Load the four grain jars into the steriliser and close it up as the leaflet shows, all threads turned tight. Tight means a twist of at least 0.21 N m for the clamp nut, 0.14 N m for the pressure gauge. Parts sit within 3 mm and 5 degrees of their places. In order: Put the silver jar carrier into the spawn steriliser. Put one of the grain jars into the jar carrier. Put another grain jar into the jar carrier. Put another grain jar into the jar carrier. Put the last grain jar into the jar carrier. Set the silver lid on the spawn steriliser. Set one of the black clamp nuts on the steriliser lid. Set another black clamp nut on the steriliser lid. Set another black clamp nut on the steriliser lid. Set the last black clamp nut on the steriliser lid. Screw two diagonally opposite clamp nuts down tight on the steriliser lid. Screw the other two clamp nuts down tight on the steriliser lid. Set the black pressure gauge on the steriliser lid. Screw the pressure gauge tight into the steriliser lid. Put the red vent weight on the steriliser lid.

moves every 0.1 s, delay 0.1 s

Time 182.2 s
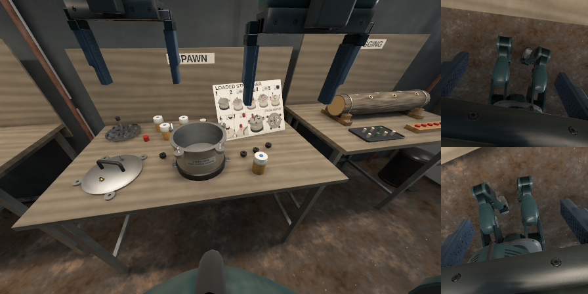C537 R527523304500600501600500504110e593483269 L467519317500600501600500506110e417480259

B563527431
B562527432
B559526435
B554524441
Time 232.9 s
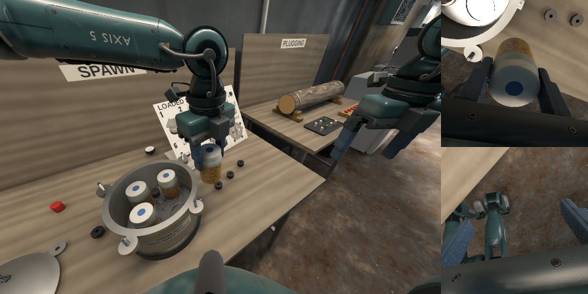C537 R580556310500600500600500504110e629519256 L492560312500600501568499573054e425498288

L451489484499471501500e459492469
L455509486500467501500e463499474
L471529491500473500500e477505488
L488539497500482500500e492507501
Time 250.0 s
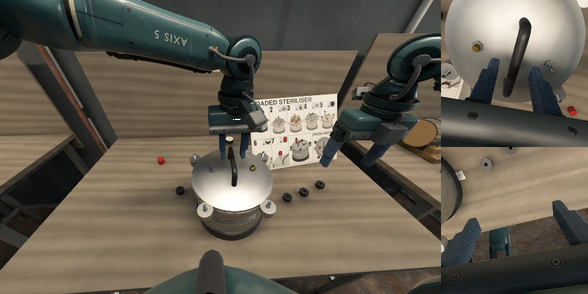C537 R576567314500600500600500499089e628519260 L509563320503600499401502487039e441494288

R478553516500508500484e490513529 L459497512488463494500e464501495
R478553517501509500500e487510530 L451509515488467495500e459507497
R479551516501508500488e484505530 L449515516489473497505
R482545514501507501500 L449517516492482499500
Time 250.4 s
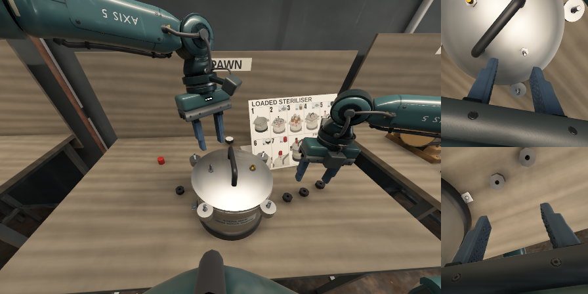C537 R567589320501600499599499487064e623523272 L493559324515598488420504440042e427493285

R486535511501506501500 L450519516496489500500
R492519506 L453526515498495500500
R497506502500501500500 L459534513499499500505e472526504
L470544510500500500500e478529508
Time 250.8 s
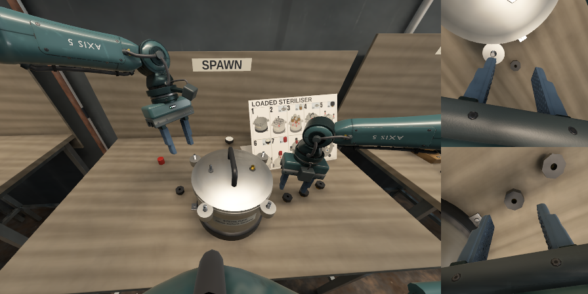C537 R561604324500600500598500479056e618525281 L472568331519597483433500425047e413500285

L480552507501500500503e484530509
R500500500 L489556505e492529511
L494555503e495530512
L497547501e498525510
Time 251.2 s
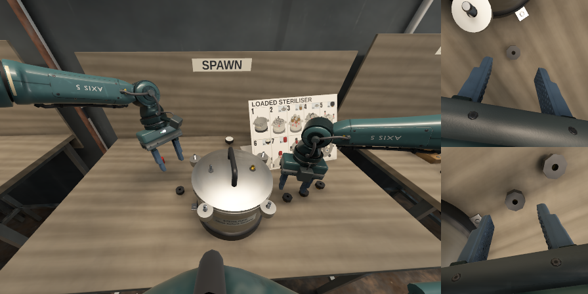C537 R560604325500600500598500479056e617525281 L462588334520597483433500425055e406513288

L498537500e500520508
L500521500
hold
hold
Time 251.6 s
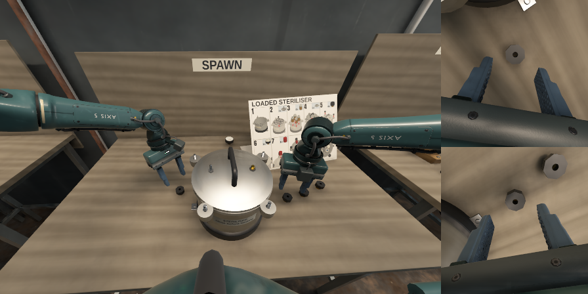C537 R560604325500600500598500479056e617525281 L461604334519597483433500426055e406521292

hold
hold
L501505499500494500500e496506500
L502511497500487500497e493510499
L502515496499484500500e494509499
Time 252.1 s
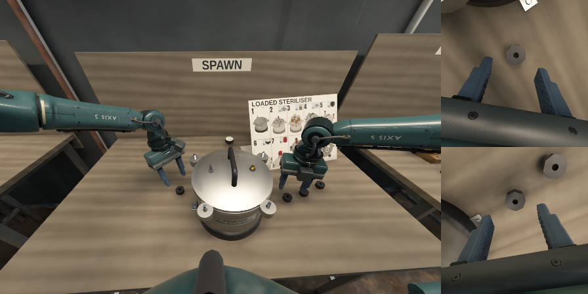C537 R560604325500600500598500479056e617525281 L462605334520597484436500424055e405522292

L502515496499485500497e496506499
L503517496500488500500e498507501
L504520496500492500500e499510502
L504520497500496500500e502510504
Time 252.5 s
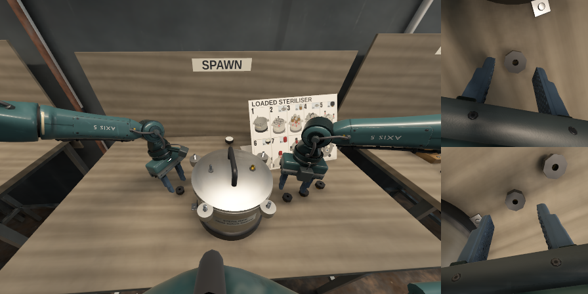C537 R560604325500600500598500479056e617525281 L463612333523597488453500412049e403525292

L504518498e502511504
L503511499e502507503
L501504499500500500497
L500500500
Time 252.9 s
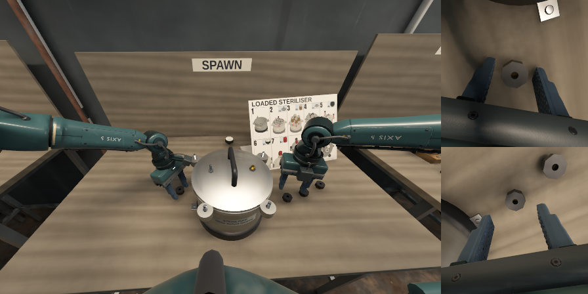C537 R560604325500600500598500479056e617525281 L464619331523597488456500410049e404529293

hold
hold
hold
L500500500500500500460
L500500500500500500460
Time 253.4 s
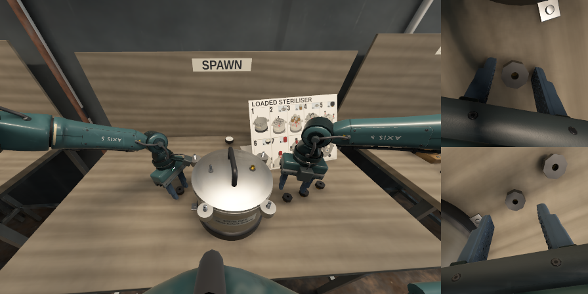C537 R560604325500600500598500479056e617525281 L464619331523597488456500410046e404529293

L500500500500500500463
hold
hold
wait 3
L500485500500499500500
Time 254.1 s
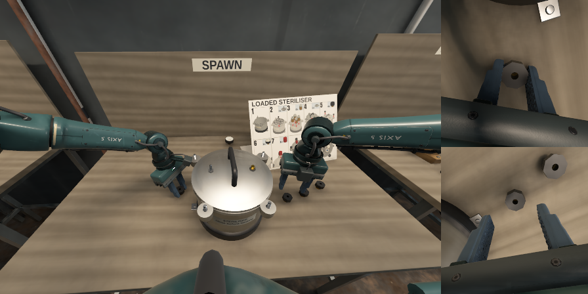C537 R560604325500600500598500479056e617525281 L464619331523597488456500410029e404529293

L500469500500497500500
L500453500500494501500
L501445500500492501500
L502439501500491500500
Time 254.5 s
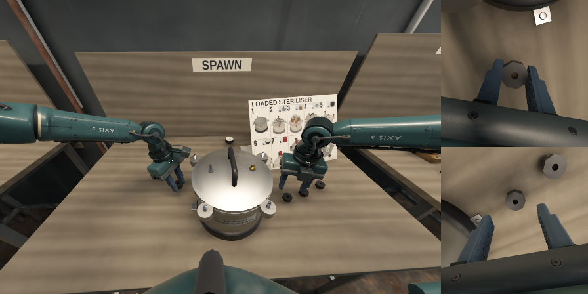C537 R560604325500600500598500479056e617525281 L464608332523597490460500408029e402523290

L503439500500491500500
L504439500500490500500
L509442501499490500500e507472489
L524458504499490500500
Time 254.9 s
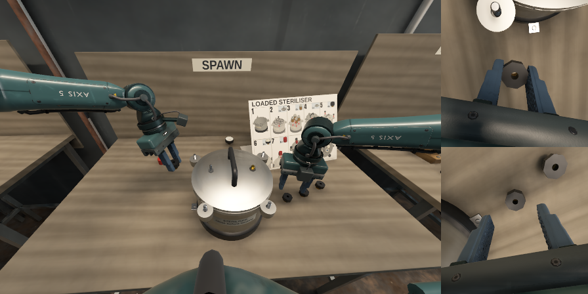C537 R560604325500600500598500479056e617525281 L466582332524597494474500404029e400512284

L539477506500490500500
L543494506500491500500
L537502505500493499500
L522504503
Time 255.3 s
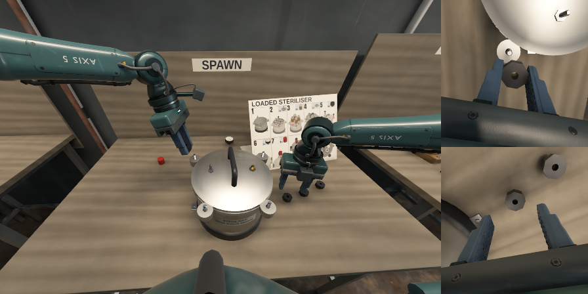C537 R560604325500600500598500479056e617525281 L479570334525597496488499401029e410504286

hold
hold
hold
L494501501
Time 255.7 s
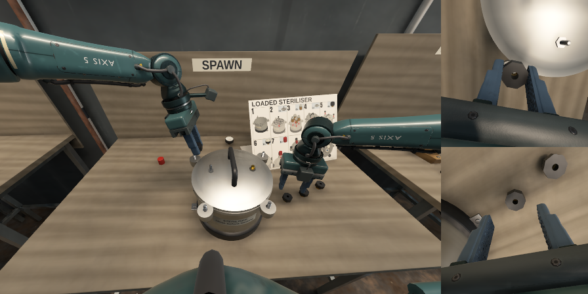C537 R560604325500600500598500479056e617525281 L485571335526597497491500400029e414504288

L490502502
L491505501
L496508501500500501500
L500509500
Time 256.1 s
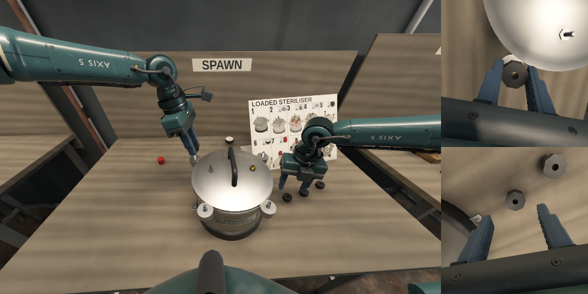C537 R560604325500600500598500479056e617525281 L482572335526596497491500400029e412505288

L501510500
L500511500
L499511500
L500507500
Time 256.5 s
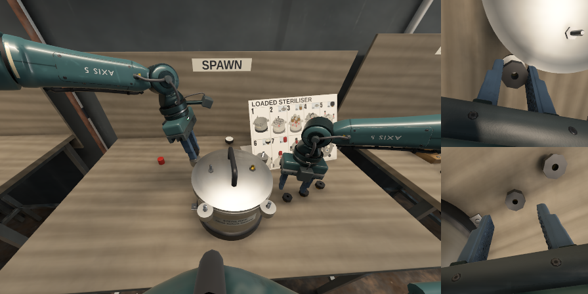C537 R560604325500600500598500479056e617525281 L482576335525597497491500400029e413506289

hold
L499502500
hold
L499502500500500500512
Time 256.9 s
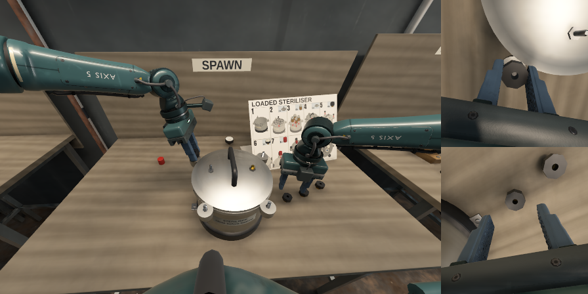C537 R560604325500600500598500479056e617525282 L482577335526597498491500400029e412507289

hold
hold
hold
hold
hold
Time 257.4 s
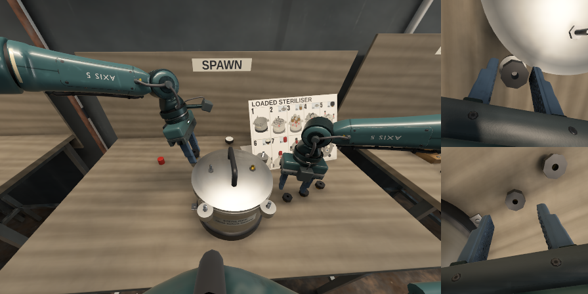C537 R560604325500600500598500479056e617525281 L482578335526597498491500400041e412507289

R501508501500492500497 L500485500
R502517501500484500494e503516502 L500469500
R502522501500482500500 L500462500
R501524501501485501497 L501465500
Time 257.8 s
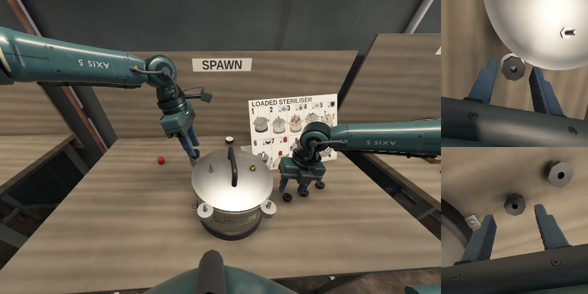C537 R561609325500600500600500494050e618528282 L481570335526597498491500400041e412505287

R500525501501491500500 L500478500
R500525500
R500516501500499500500
hold
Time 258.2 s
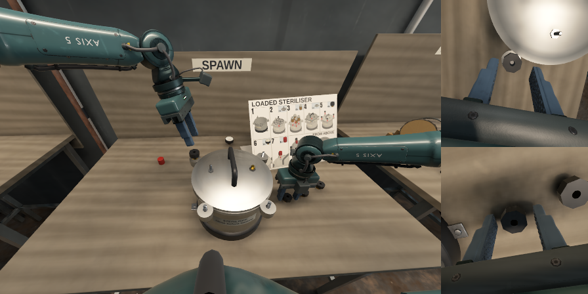C537 R561619325500600500600500505047e617533284 L482562335526597498491500400041e413501286

hold
hold
R500500499500500500460
R500500499500500500460
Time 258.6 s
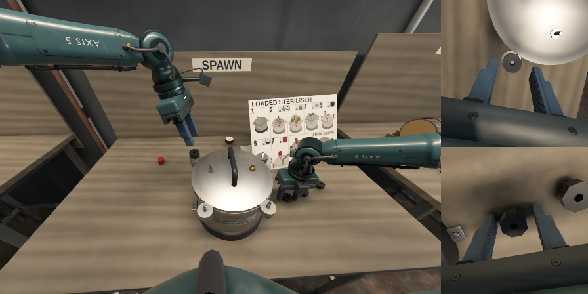C537 R561620325500600500600500506047e617534284 L482562335526597498491500400041e413501286

R500500500500500500460
R500500500500501500465
hold
R500500500500500500500
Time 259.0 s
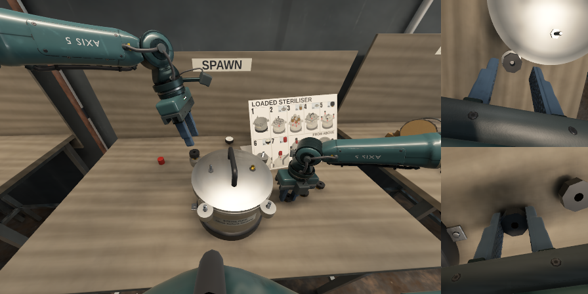C537 R561620325500600500600500505029e617534284 L482562335526597498491500400041e413502286

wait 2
R500486500
R500471500
R498455499500501500500e505483490
R497448495e503479490
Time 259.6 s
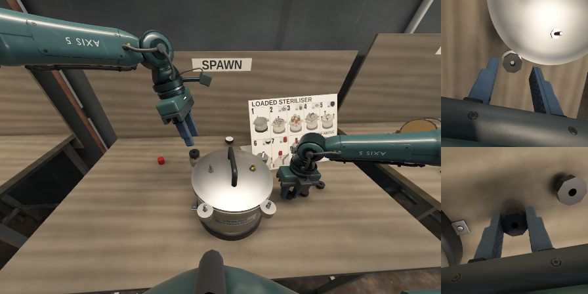C537 R561614325500600501600500505029e618532283 L482562335526597498491500400041e413502286

R494443491500502500500e503480489
R491445487499502500500e502481490
R486449480499502500500e499480492
R481453473
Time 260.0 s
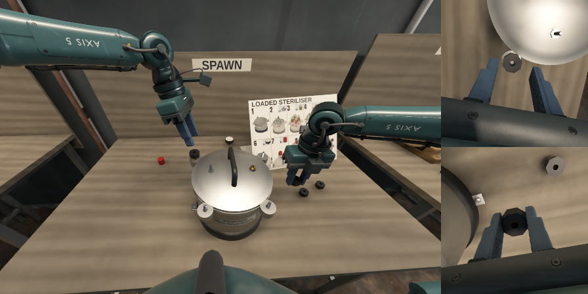C537 R559591322500600501600500502029e619524278 L482562335526597498491500400041e413502286

R476463465500502499500
R472472461
R466478460499502500500
R462480462499502500500e478473509
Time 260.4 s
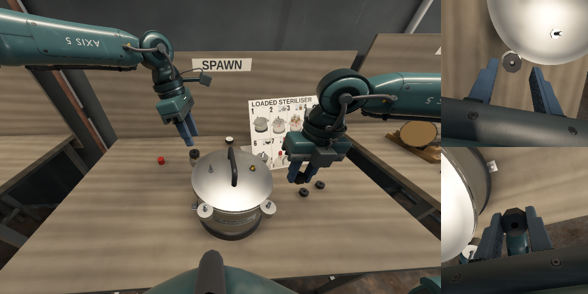C537 R549574308500600501600500500029e617516277 L482562335526597498491500400041e413502286

R456481468499502500500e469468513
R451481476500502501500e460468517
R447481486500502501500e453471520
R444482495499502501500e448475520
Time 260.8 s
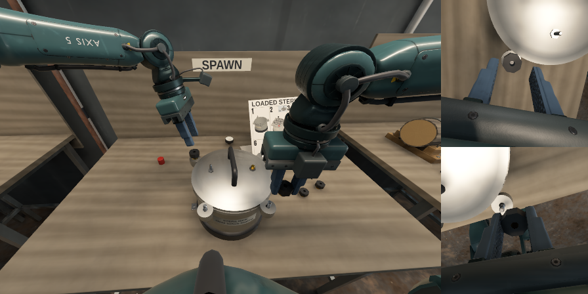C537 R531566295501600501600499497029e605503282 L482562335526597498491500400041e413501286

R442484502499502501500e445480518
R443489506500502501500e445485516 L500500500
R447504508500502501500e447493516
R454519508500503501500
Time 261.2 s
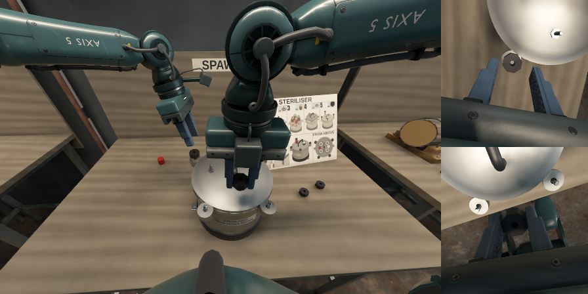C537 R508559294501600500600499494029e582494289 L482562335525597497491500400041e413502286

R469529506
R486531503
R496521501
hold
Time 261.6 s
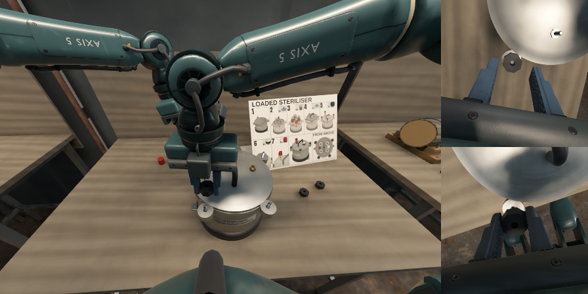C537 R494569296500600500600500491029e567496295 L482562335526597498491500400041e413502286

R500501500500501500500
hold
hold
R499500494
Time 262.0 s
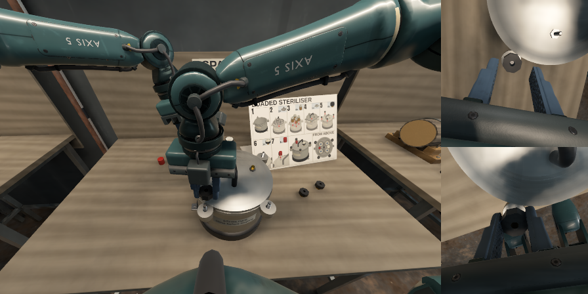C537 R494571296500600500600500491029e567497296 L482562335526597498491500400041e413502286

R497502489501500500500
R497505491
R499507497
R500509500
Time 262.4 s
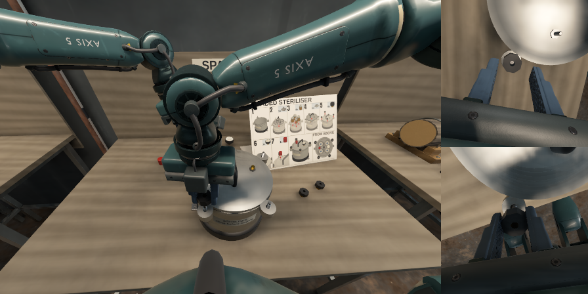C537 R493572293500600501600500491029e566496296 L482562335526597498491500400041e413502286

R500510500
R500511500e496501501
R500514500
R500515500
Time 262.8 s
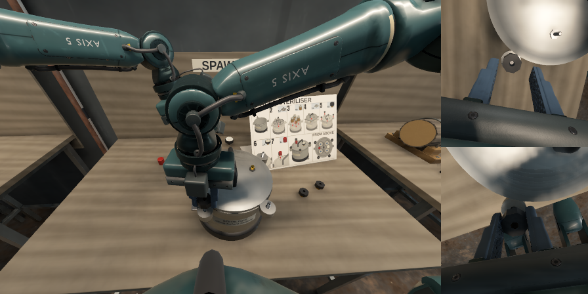C537 R493575293499600501600501491029e565497296 L482562335526597498491500400041e413502286

hold
hold
hold
R500506500
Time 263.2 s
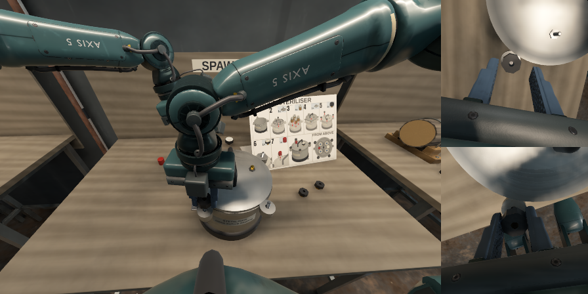C537 R493575293499600501600501491029e565497296 L482562335525597498491500400041e413502286

R500497501
R501485506
R501486512
R501493509
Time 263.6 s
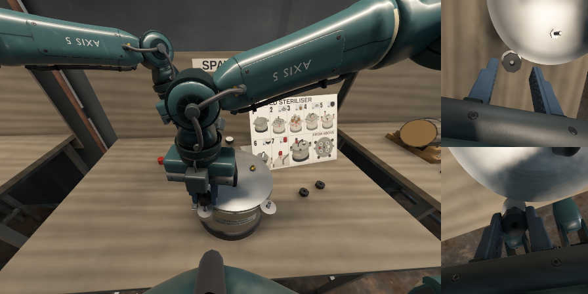C537 R493572295500600501600500491029e565497296 L482562335526597498491500400041e413502286

hold
R500499500
hold
R500500499
R499500494
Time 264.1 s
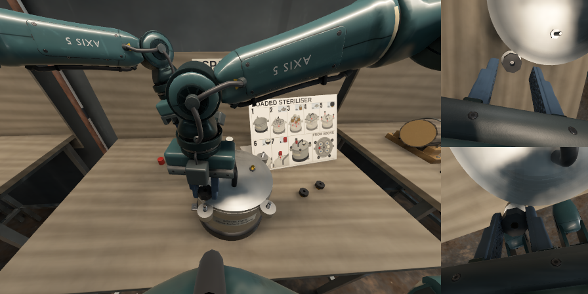C537 R493571296500600501600500491029e566497296 L482562335526597498491500400041e413502286

R498501489
R499504491
R500507496
R500509499
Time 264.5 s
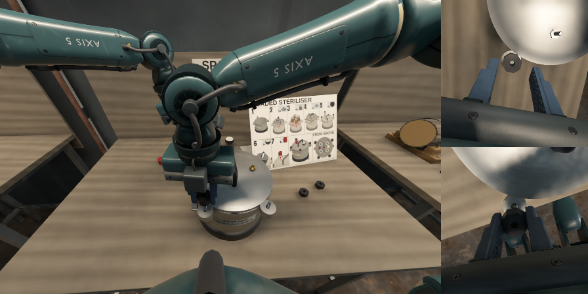C537 R493572293500600501600500491029e566496296 L482562335526597498491500400041e413502286

R500510500
R500511500e496502501
R500511500e496502501
R500507500e497501501
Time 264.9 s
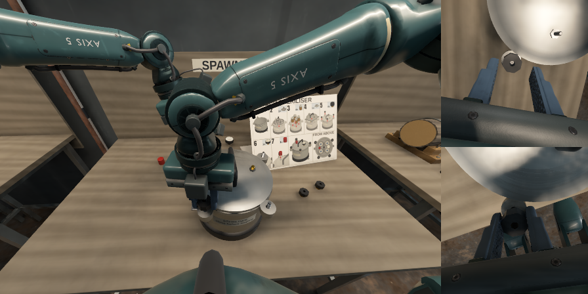C537 R493576293500600501600500491029e564497296 L482562335526597498491500400041e413502286

Re499501500
hold
hold
R500500500500500500512
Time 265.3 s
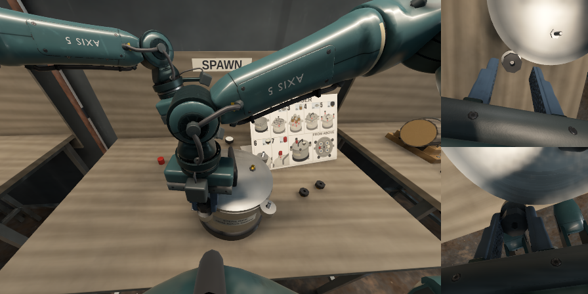C537 R493578293500600501600500491029e564498297 L482562335526597498491500400041e413501286

hold
hold
hold
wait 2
R500486500
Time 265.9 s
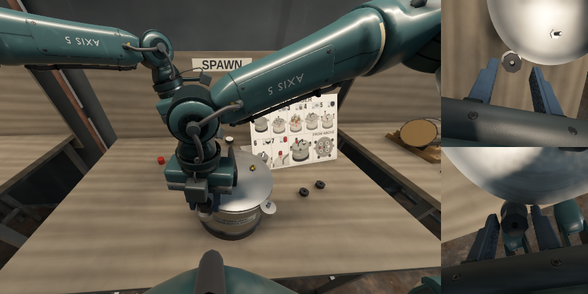C537 R493578293500600501600500491041e564498297 L482562335526597498491500400041e413501286

R502471500500500500503
R512460500
R526460499500501500503e532487484
R542474499500502500500e545493483
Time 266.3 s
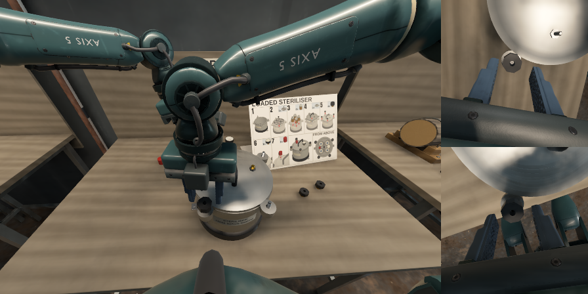C537 R495567293500600501600500491044e568495294 L482562335526597498491500400041e413501286

R553492498499502500500e554504484
R559506499499502500500e558514484
R559514500500502499503e557519482
R557518503e554525481
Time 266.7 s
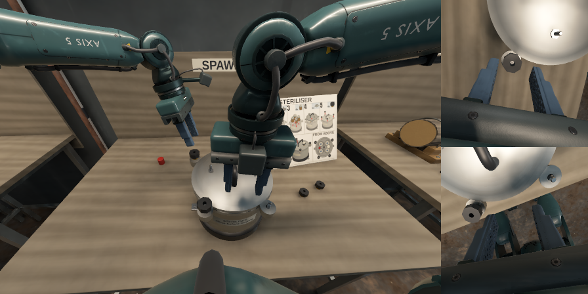C537 R515562292499600500599501488045e590496287 L482562335526597498491500400041e413502286

R556520508500501499500e551529478
R555520516e547533477
R552520521500502500500e541534476
R549520528e533532478
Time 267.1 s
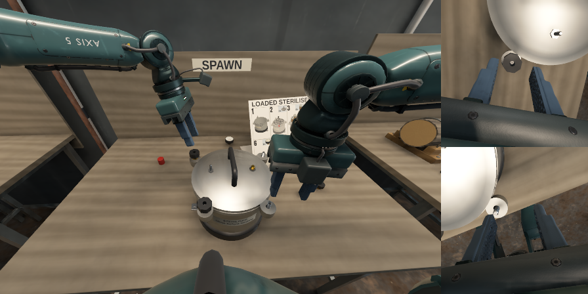C537 R539569296500600501599501486048e612508278 L482562335526597498491500400041e413502286

R546520534500501499504e524528483
R542520539500501499500e515522490
R539521543500502499503e510517495
R536524543500502500500e504514501
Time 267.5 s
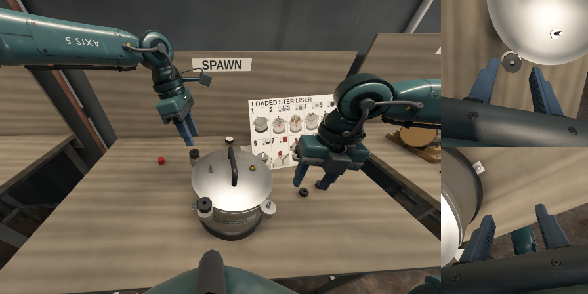C537 R559578309500600500599500484052e623520270 L482562335526597498491500400041e413501286

R534528542
R530536537501502499500
R524542531501502499500
R515542520
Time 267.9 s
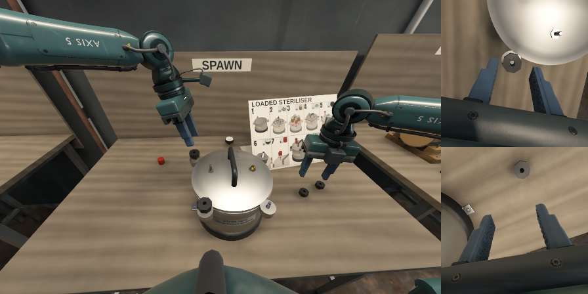C537 R573590325500600499598500481054e625526271 L482562335526597498491500400041e413502286

R508537511500501500503
R502522504
R500508502
hold
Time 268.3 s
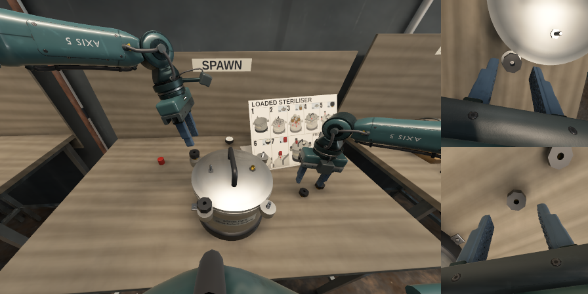C537 R577604331500600499598500480057e624531274 L482562335526597498491500400041e413502286

hold
hold
hold
R501505500501507500497
R502511500501514500500
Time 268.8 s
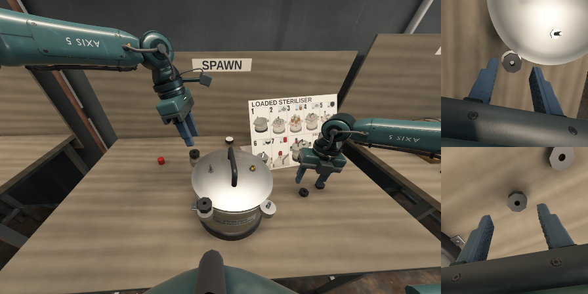C537 R577605331500600500598500479057e624531275 L482562335526597498491500400041e413502286

R502514499500517500500
R502515500500517500496
R502517500500516499500
R501520500500513500497
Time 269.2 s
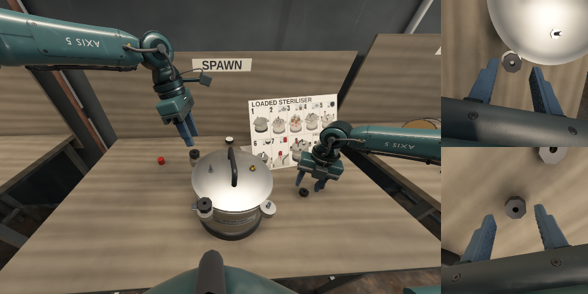C537 R578611331500600500590500456050e624533275 L482562335526597498491500400041e413502286

R500522500500507500500
R500521500e499513504
R501513500
R501505500
